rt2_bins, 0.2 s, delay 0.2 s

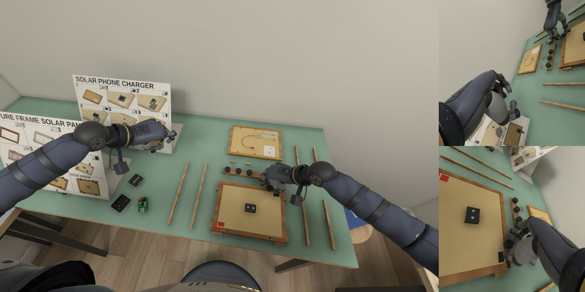R 453 -152 34, 0 0 -100, 55 83 0, 25, tips 16 24 124, 23 67 125, 1 61 125, -10 42 62, -22 40 56. L 494 231 190, 33 -9 -94, -57 78 -27, 10, tips 18 -29 106, 18 -65 107, 7 -43 74, -10 -40 66, -21 -39 59. Base. Camera 125 8 678, 62 6 -79, 10 -99 0

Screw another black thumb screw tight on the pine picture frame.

0 128 128 134 128 128 128 168 128 127 128 128 129 128 128 130 128 129 128 129 128 128 128 128 128 128 128 128 128 228 128 128 128 128 128 128 128 128 128 128 128 128 128 128 128 128 128 128
